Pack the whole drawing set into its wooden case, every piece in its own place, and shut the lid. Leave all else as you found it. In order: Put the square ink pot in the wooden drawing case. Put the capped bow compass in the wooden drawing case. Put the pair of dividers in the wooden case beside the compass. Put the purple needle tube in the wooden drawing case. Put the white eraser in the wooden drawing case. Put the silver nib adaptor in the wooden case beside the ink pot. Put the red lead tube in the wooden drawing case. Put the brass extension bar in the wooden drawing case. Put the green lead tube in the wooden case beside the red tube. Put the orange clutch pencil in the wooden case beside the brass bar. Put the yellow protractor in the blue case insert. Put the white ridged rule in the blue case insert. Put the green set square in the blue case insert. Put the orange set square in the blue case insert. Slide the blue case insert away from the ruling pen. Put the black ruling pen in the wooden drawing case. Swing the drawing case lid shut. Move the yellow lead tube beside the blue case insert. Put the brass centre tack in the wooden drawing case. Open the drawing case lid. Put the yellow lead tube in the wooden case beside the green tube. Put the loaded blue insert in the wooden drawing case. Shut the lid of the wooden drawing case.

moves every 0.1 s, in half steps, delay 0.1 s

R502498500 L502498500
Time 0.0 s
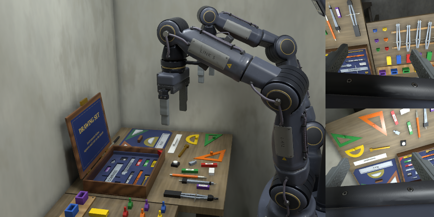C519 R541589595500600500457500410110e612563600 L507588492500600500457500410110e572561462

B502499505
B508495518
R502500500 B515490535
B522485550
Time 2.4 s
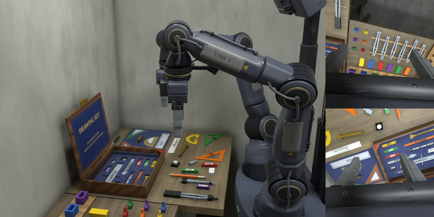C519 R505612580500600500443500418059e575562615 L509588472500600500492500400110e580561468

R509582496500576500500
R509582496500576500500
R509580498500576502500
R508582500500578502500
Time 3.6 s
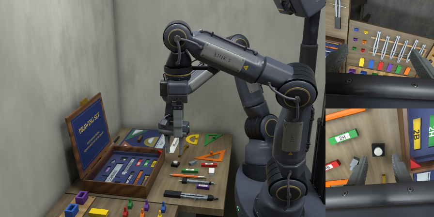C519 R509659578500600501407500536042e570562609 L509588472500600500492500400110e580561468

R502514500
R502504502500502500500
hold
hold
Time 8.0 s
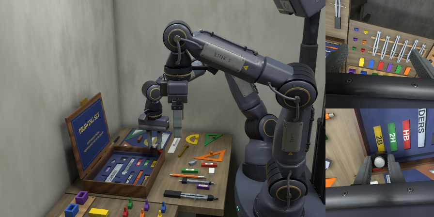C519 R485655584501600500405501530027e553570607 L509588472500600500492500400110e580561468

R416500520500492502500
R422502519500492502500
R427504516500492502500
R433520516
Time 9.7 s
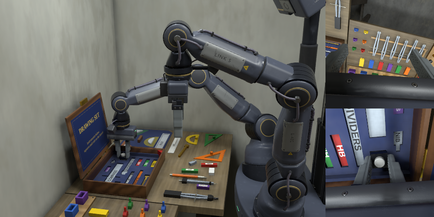C519 R458667590500600500403500522027e533587603 L509588472500600500492500400110e581561468

R504506501
R502508500
R502508500
R502506500
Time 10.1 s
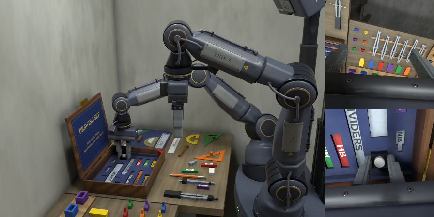C519 R458668590500600500402500522027e532588603 L509588472500600500492500400110e581561468

hold
hold
R502500500500500500510
R502500500500500500506
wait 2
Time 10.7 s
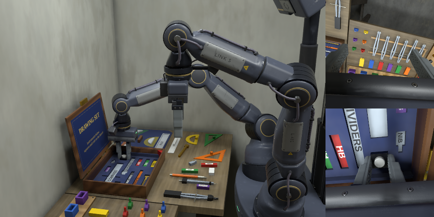C519 R458669590500600500403500522027e532588603 L509588472500600500492500400110e581561468

hold
hold
R502492502
R502480500
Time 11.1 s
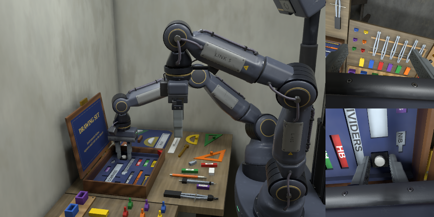C519 R458668590500600500403500522033e532588603 L509588472500600500492500400110e581561468

R505458495500496500500
R512436484500488500500
R528432465500476500507
R550450440500462500500
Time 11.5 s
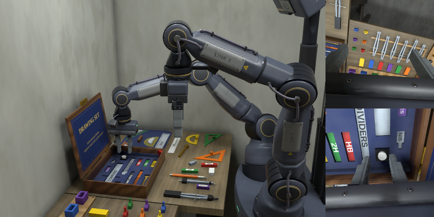C519 R460658587500600500401500514033e536583602 L509588472500600500492500400110e581561468

R568472417500448500500
R577488402500436500500e536464494
R579496403500428500500e530474494
R579498401498422500500
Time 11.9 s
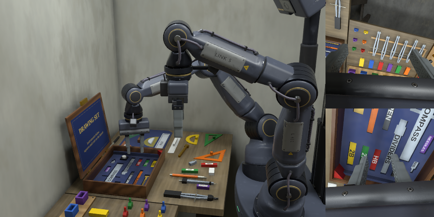C519 R475654568500600500404500471040e544576601 L509588472500600500492500400110e581561468

R580498399498422500500
R579498401500422500500
R580500399500422498500
R580500399500424498500
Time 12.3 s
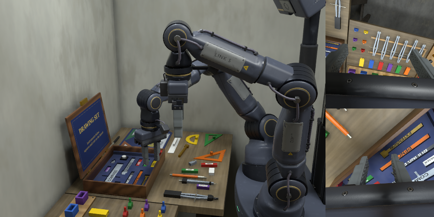C519 R489654550500600500430500429040e547573598 L509588472500600500492500400110e581562468

R576502406500436500500
R573502412500444500500
R562510426498458500500
R548522441498472500500
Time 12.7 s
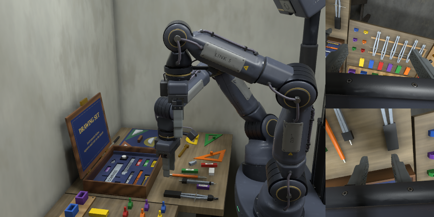C519 R504655530500600500468500405040e549572591 L509588472500600500492500400110e580562468

R531530464500486500500
R516528483500494500500
R505520497
hold
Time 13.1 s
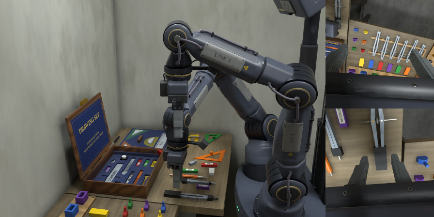C519 R510660523500600500478500403040e548573586 L509588472500600500492500400110e580562468

hold
hold
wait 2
R502512502
R502526500
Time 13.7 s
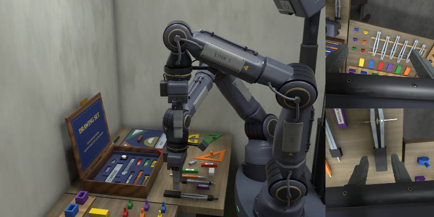C519 R509662523500600500477500403040e547574585 L509588472500600500492500400110e580561468

R502538500
R502536500
R502526502
R502514500
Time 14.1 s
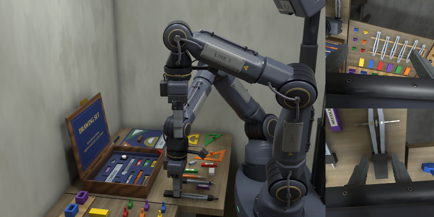C519 R509669523500600500477500403040e545576584 L509588472500600500492500400110e580562468

R502506500
hold
hold
R502500502500500500475
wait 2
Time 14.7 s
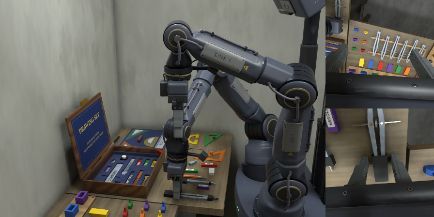C519 R509670523500600500477500403040e545576583 L509588472500600500492500400110e581562468

R502498500
hold
hold
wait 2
R502484502e498500510
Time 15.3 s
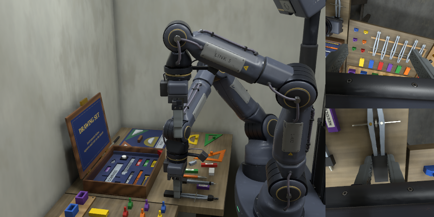C519 R510670523500600500477500403026e545576583 L509588472500600500492500400110e580562468

R500468502
R494446507500508500500
R487432513500516500500
R467434529500530500500
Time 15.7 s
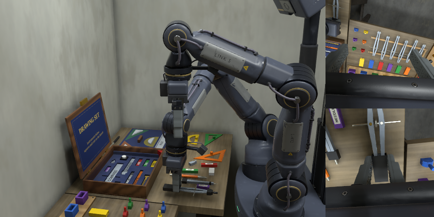C519 R508661524500600500472500404026e547574586 L509588472500600500492500400110e580562468

R444452547500544500500
R424474563500558500500
R414488571500566500500
R414496573500572500500
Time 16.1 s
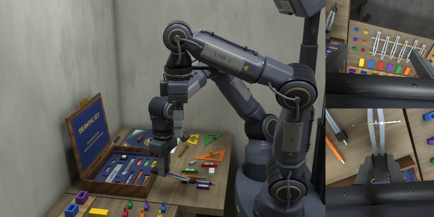C519 R496654534500600500443500418026e547573589 L509588472500600500492500400110e580562468

R414498571500576502500
R419498568500574502500
R417498570500574500500
R417500570500572500500
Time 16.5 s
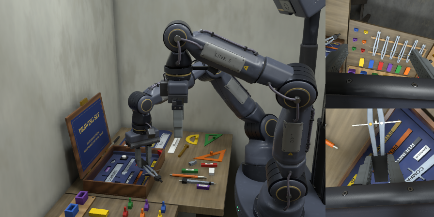C519 R478654548500600500409500458026e543577590 L509588472500600500492500400110e581562468

R414500571500570502500
R422502567500562502500
R427508562502552500500
R442524549502538500500
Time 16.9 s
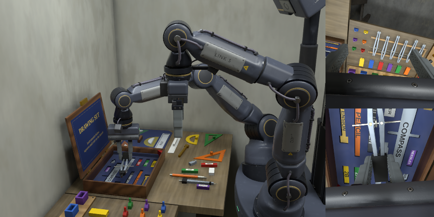C519 R461654562500600499400500505026e535585590 L509588472500600500492500400110e581562468

R454536539500528502500
R475540521500514502500
R490538510
R500530502
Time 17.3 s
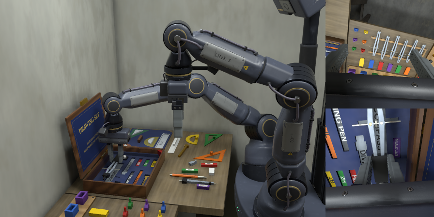C519 R452663569500600500402500522026e527595590 L509588472500600500492500400110e581562468

R502520502
hold
R502502500
hold
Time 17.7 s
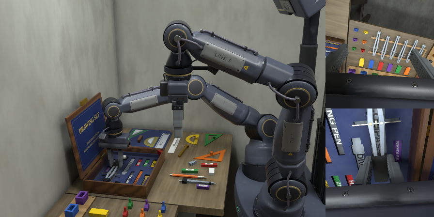C519 R452666569500600500402500522026e527595590 L509588472500600500492500400110e581562468

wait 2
R502500500
R502502500498502500500
R502506500
R502508500
R502508500
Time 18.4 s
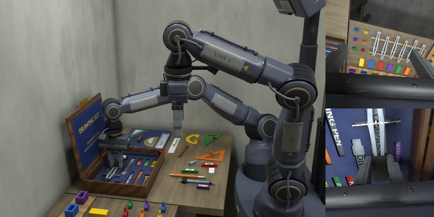C519 R452667569500600499403500523026e527595590 L509588472500600500492500400110e581562468

R502506502
hold
hold
hold
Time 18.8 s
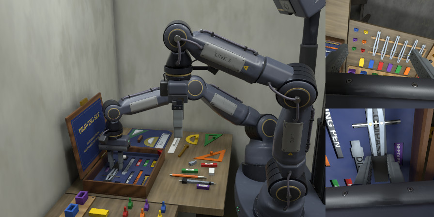C519 R452668569500600499403500522026e527596591 L509588472500600500492500400110e581562468

hold
R502498500500500500510
R502498500500500500505
hold
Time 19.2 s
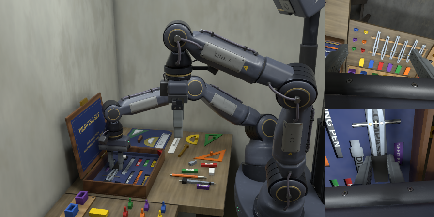C519 R452669569500600500403501523026e526596590 L509588472500600500492500400110e581562468

hold
hold
hold
hold
